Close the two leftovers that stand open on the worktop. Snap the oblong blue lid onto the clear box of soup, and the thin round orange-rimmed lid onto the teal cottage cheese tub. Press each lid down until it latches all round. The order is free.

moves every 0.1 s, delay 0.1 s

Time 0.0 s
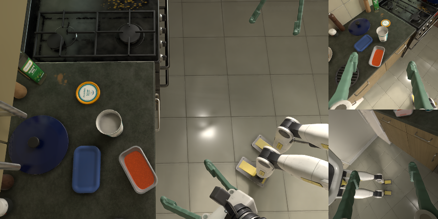C574 R586687366481566427418530549124e673643446 L514668249447572544576518562124e589627152

hold
R500503500 L500502500
R500509500e497514501 L500508500e504501501
R500515500e495525503 L499515500e508503503
R500521500499500499500e495531503 L500521501499500499500e509508504
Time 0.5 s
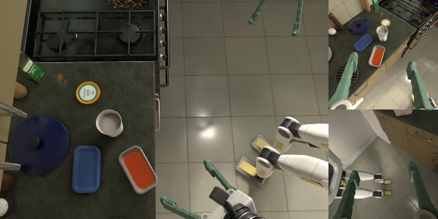C574 R586691366481566427418531549124e672649446 L514671249447573544576518562124e591627152

R500524500e495533504 L500524501e509514503
R500526500e496534503 L500526500e509518502
R500523500e496531503 L500523499e509518501
R500520500e497527502 L500520499e508517502
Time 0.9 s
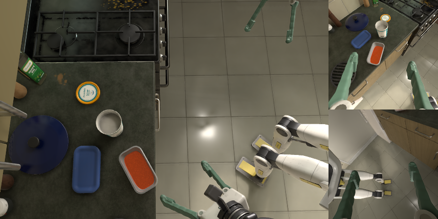C574 R586700366481565427419532549124e671660448 L514681250448573543577518562124e593632153

R500521500e497527502 L500521500e511512503
R500522500e496528502 L500522501e520497508
R500522500e496528502 L502532502500501497500e528473518
R500521500e497526502 L503535502500501496500e529460528
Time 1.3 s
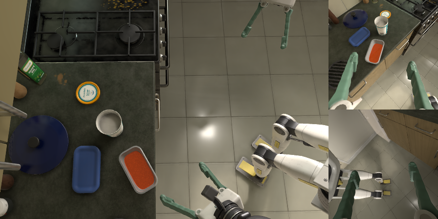C574 R586710366481565427418531549124e670672449 L514691250448574544577518562124e598636155

R500520500e497526502 L500523502501501499500e528462534
R500520500e497526502 L497511499501500502500e525478529
R500521500e497526501 L497513498500499502500e513497518
R500519500e497525501 L498519499499500501500e502510508
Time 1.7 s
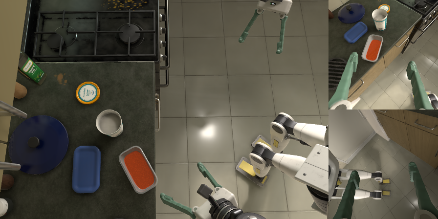C574 R586719366481565426418531549124e668683449 L514700250449574543577517561124e609621168

R500518499501500500500e497524501 L498522500499500499500e497515505
R500516499e496524501 L498520501e498516505
R500512500e496521501 L499515501e500515505
R500506501500500501500e497513500 L500507501e501508503
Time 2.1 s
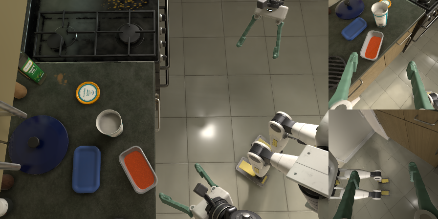C574 R586726366481566427419531549124e667694450 L513709250450575542577517561124e609626171

R500501500e499505500 Le500502501
hold
hold
hold
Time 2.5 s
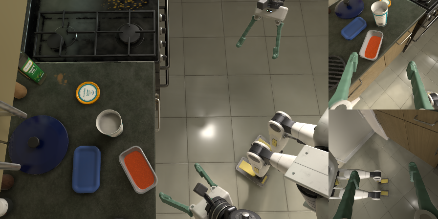C574 R586727366481566427418530549124e666697450 L513710250449575543577517561124e610628172

L493500504e487506496
L486500508e474513492
L476500514e458517492
L467499519500501499500e445519494
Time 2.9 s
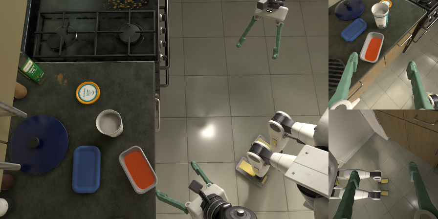C574 R586727366481566427418530549124e666698450 L508710253450575543577517561124e600633169

L459498523e438517501
L455498526500501500500
L454499526500501501500
L453499525501502501500
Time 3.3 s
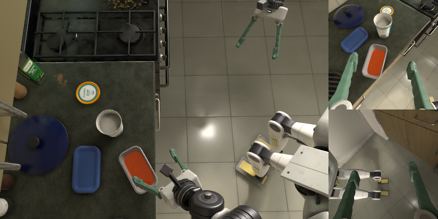C574 R586727366481566427418530549124e666698450 L491709262451576543578516560124e580637171

L452500523502503500500
L451502521502504500500
L450504519502505500500
L450505518503506501500
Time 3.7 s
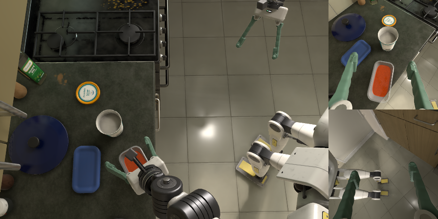C574 R586727366481566427418530549124e666698450 L468710273455576548582514555124e557639183

L452507514503507501500e465518518
L455509510504508500500e467519518
L458511505504509499500e472517518
L462513501504510500500e475515519
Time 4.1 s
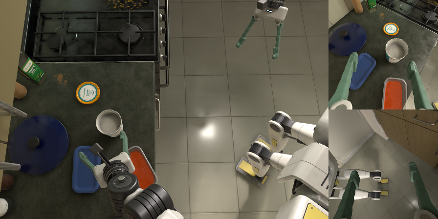C574 R586727366481566427418530549124e666698450 L451713277461574555587510548124e545644190

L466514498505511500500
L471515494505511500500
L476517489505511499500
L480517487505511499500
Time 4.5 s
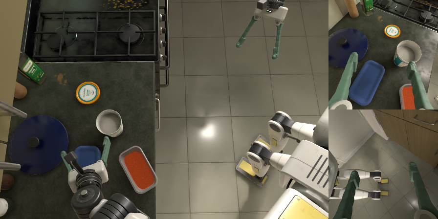C574 R586727366481566427418530549124e666698450 L437719276472571565594506533124e535650199

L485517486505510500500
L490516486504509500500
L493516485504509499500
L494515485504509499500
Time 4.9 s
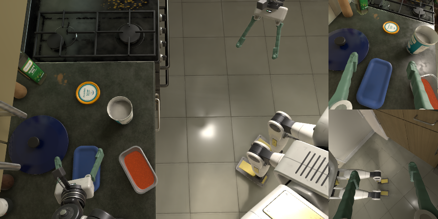C574 R586727366481566427418530549124e666698450 L431726270484567573598503519124e527660204

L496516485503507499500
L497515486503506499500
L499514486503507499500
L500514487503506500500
